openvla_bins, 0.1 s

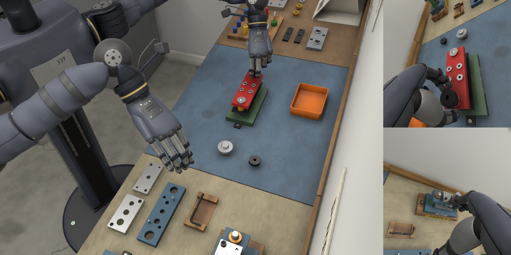R -47 40 780, 10 66 74, 68 50 -54, 96, tips 15 -12 123, 21 106 124, 4 106 125, -13 107 122, -28 104 102. L 211 -199 1225, 10 66 75, 2 -75 66, 40, tips 15 -19 125, 24 -74 125, 7 -74 125, -10 -40 66, -21 -39 60. Camera 915, -10 -66 -74

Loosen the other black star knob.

128 128 128 128 128 128 255 128 128 128 128 128 128 128 128 128 128 128 128 128 128 128 128 128 128 132 155 159 80 128 127 128 128 129 128 128 129 128 128 128 128 128 128 128
